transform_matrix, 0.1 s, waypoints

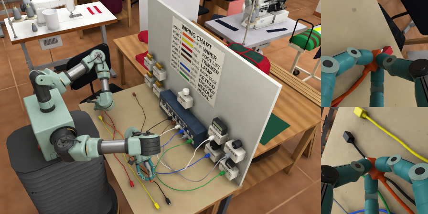R 371 -377 52, -1 -78 -63, 2 63 -78, 10, tips 0 -13 147, 13 2 144, -13 2 144. L 346 300 48, -2 77 -63, -3 63 77, 9, tips 0 11 146, 14 -3 144, -12 -3 144. Base. Camera -11 -1082 1287, 39 63 -68, 86 -51 2
right matrix: -1.000 0.020 -0.012 0.371 0.022 0.627 -0.778 -0.377 -0.008 -0.778 -0.628 0.052; gripper: 0.010; thumb: 0.000 -0.013 0.147; index: 0.013 0.002 0.144; middle: -0.013 0.002 0.144
left matrix: -0.999 -0.026 -0.021 0.346 -0.033 0.631 0.775 0.300 -0.007 0.775 -0.632 0.048; gripper: 0.009; thumb: 0.000 0.011 0.146; index: 0.014 -0.003 0.144; middle: -0.012 -0.003 0.144
base: 0.000 0.000 0.000

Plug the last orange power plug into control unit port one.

right matrix: -0.964 -0.124 0.236 0.435 -0.264 0.573 -0.776 -0.301 -0.039 -0.810 -0.585 0.101; gripper: 0.000; thumb: 0.000 -0.009 0.145; index: -0.009 -0.002 0.132; middle: 0.009 -0.002 0.132
left matrix: -0.964 0.126 0.235 0.437 0.262 0.603 0.753 0.287 -0.047 0.788 -0.614 0.078; gripper: 0.000; thumb: 0.000 0.004 0.143; index: -0.007 0.002 0.133; middle: 0.009 0.003 0.131
